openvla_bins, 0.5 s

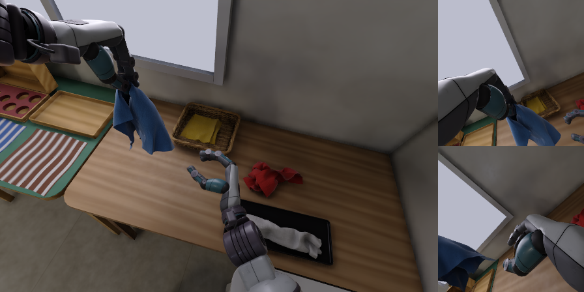R -58 51 636, -83 -40 39, 56 -65 51, 37, tips 21 29 153, 30 87 154, 6 87 154. L -192 -134 453, 11 42 90, -22 89 -39, 0, tips 21 -47 154, 29 -64 155, 6 -61 154. Base. Camera 777, 7 -58 -81

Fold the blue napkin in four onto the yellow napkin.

130 122 134 131 127 138 80 128 128 128 128 128 128 128 128 128 142 129 121 130 110 103 0 128 128 128 128 128 128 128 128 128 128 128 128
